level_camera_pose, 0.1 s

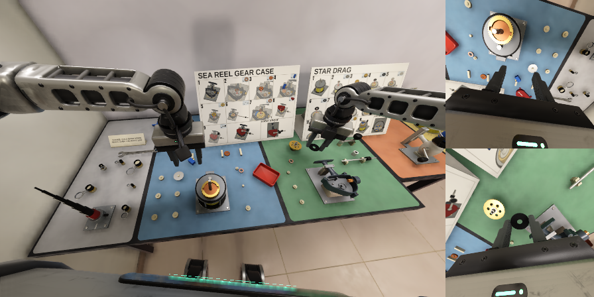R 353 426 371, 0 100 1, 89 0 -45, 37. L -99 347 246, 0 100 0, -99 0 -11, 55. Base. Head 4 50. Camera 1306, 0 77 64, 100 0 0
R588607343500600501589500455037 L475587311500600500401500489055 B500500500 E500500

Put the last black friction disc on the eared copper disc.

R577603338500600500589500455027 L465585320500600500401500489055
